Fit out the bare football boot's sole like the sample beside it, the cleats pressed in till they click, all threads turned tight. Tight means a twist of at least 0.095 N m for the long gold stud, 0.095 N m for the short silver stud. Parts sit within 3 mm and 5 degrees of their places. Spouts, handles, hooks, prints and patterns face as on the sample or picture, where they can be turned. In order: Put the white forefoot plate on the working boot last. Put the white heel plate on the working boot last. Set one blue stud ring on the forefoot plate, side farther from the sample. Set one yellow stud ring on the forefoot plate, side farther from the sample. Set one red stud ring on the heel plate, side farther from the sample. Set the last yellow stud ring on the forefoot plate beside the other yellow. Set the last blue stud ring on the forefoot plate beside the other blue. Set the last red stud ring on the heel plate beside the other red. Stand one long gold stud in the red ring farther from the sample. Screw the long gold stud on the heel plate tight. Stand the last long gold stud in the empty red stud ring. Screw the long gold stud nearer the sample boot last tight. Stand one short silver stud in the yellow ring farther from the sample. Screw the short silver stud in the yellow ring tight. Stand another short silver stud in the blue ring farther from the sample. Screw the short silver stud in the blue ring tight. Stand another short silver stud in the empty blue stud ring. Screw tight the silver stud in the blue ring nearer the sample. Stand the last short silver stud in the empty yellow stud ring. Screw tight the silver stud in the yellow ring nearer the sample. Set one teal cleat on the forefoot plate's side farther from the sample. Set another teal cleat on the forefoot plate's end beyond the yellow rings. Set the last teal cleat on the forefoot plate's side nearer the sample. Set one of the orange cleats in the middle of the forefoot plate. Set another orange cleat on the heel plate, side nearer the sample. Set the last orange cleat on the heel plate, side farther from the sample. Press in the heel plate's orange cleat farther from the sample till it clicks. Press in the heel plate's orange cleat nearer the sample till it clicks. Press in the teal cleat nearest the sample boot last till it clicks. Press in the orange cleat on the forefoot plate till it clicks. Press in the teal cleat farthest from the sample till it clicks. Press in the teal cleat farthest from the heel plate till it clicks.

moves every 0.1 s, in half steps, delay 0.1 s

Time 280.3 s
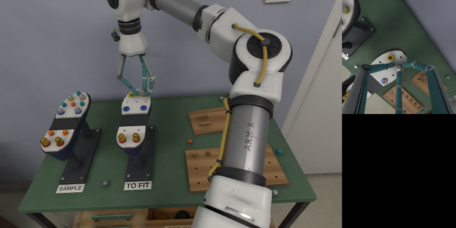C542 R470607390500600500590500543024t500482699i516509700m484510700e538556336

R498496498500350500500
R498498498500352500500
R498500498500360500500e498516508
R498498498500376500500
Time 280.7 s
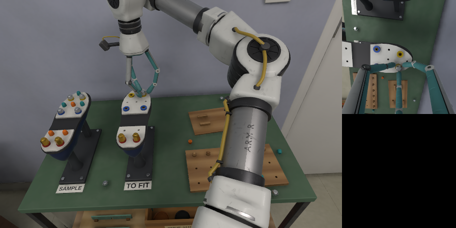C542 R470607390500600500530500596024t500482699i516509700m484510700e538558337

R498496496500412500500
R498498496
hold
hold
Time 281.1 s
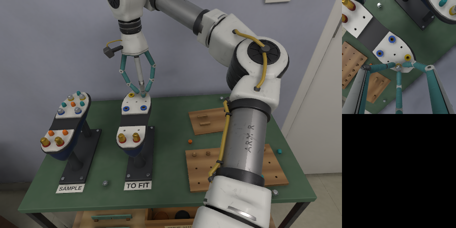C542 R470607389500600500475500597024t500482699i516509700m484510700e538559338

hold
hold
R498498498500502500500t500505500i496497500m504497500
R496498498500506500500
R496498498500508500500t500505500i496497500m505497500
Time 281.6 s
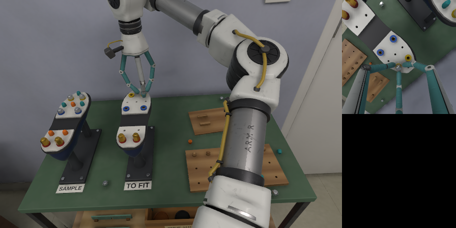C542 R470607389500600500473500596022t500483699i515509700m485509700e538560338

R496498498500514500500t500500499i496498500m505497500
R498498498500540500500t500499500i496498500m505497500
R498496498500572500500i495497500m500500499
R498496496500606500500t500508497i491495496m510494495
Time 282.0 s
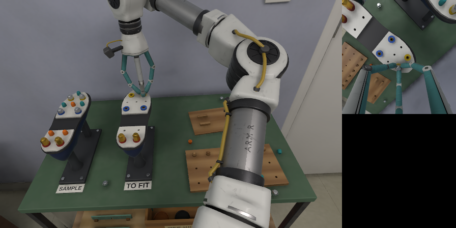C542 R470607390500600500481500598014t500485699i510506700m489506700e538560338

R498498496500628500500t500516494i481490491m520488491e500488496
R498498496500640500500t500516495i481489491m521488491
R498496496500646500500t500515495i480488490m522487490
R496496496500648500500t500516494i478486488m525486488
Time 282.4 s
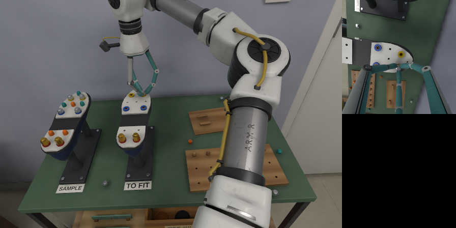C542 R470607390500600500542500591011t500487698i509505699m490506699e538558337

R496496498500648500500t500518493i475485487m527484487e498484494
R496496496500648500500t500519493i473484486m528483486
R496496496500648498500
R496496498500648500500m528482486
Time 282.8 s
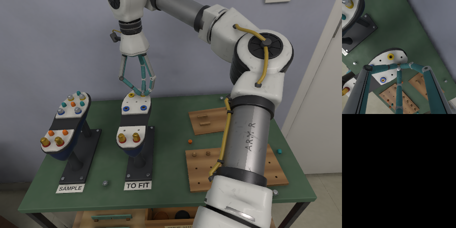C542 R470607390500600500595500532010t500488698i509505699m490507699e538555335

R496496498500646500500
R496496498500638500500i474485487
R494496498500624500500e496482492
R494496498500588500500
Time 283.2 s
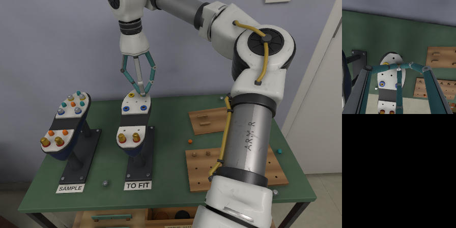C542 R470607389500600500589500454010t500488698i509505699m491507699e538553334

hold
Ri471488486m526480486
Rm524479486
hold
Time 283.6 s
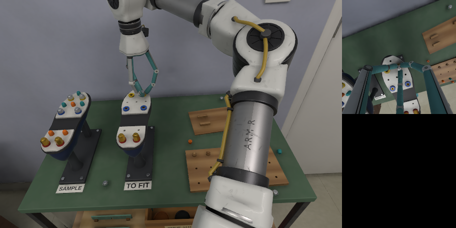C542 R470607389500600500566500425011t500488698i511504699m493509699e537550333

hold
Ri470489486m523478486
hold
hold
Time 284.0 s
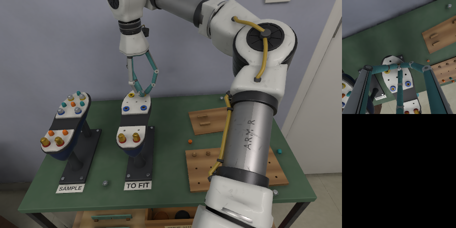C542 R470607389500600499565500424010t500489698i511505699m493509699e537550333

Ri469490486m523477486
hold
hold
hold
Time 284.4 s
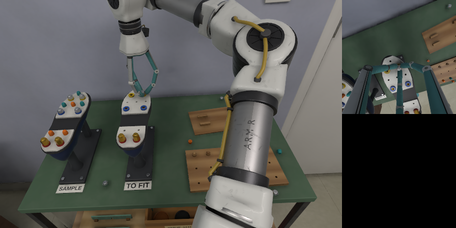C542 R470607389500600500565500424010t500489698i510505699m492508699e537550333

hold
hold
hold
hold
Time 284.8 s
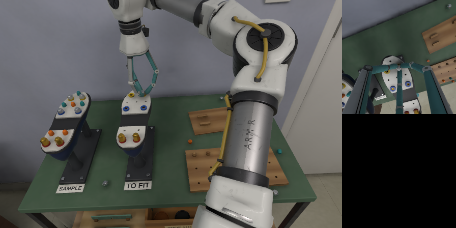C542 R470607389500600500565500424010t500489698i510506699m491508699e537550333

Rt501517494i469490486
hold
hold
hold
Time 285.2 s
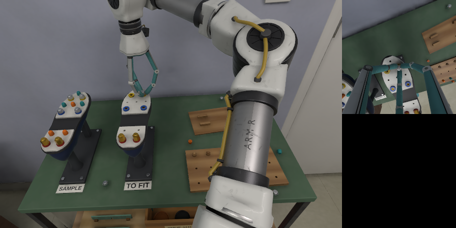C542 R470607389500600500565500424010t500489698i509506699m491507699e537550333

hold
hold
hold
R496496498502522500500
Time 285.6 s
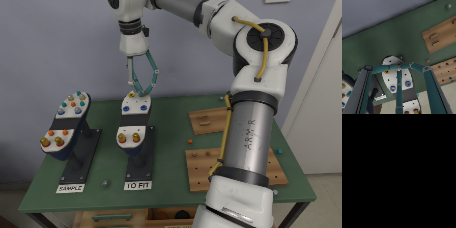C542 R470607389500600500565500424010t500489698i509507699m491507699e537550333

R496496498502544500500t501517494i469488485m526479486
R496494498500562500500
R494494498500568500500
R494494498500570500500
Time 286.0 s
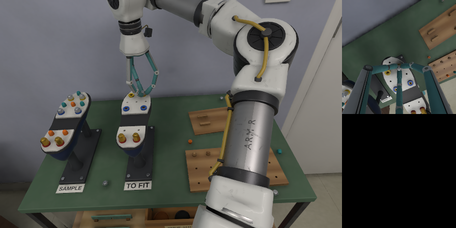C542 R470607389500600500551500414010t500489698i509506699m491507699e537549333

R494494498502568500500t501517494i470489486
R496494498502550500500
hold
R496494500500512500500
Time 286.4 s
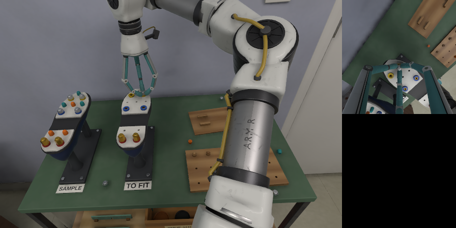C542 R470607389500600500517500401010t500488698i510506699m491507699e537548332

Rt501517494i468491486
Rt501517494
Rt501517494
Rt501517494i468491486
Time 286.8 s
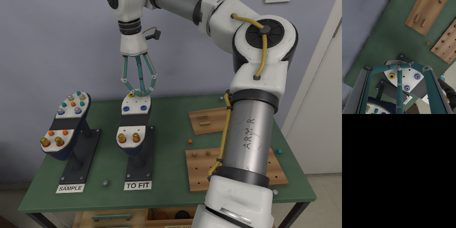C542 R470607389501600500511500401010t500488698i510506699m491508699e537548332

Rt501517494
R496494498502510500500t501517494
R496494498502526500500t501517494i468491486
R496494498500544500500t501517494
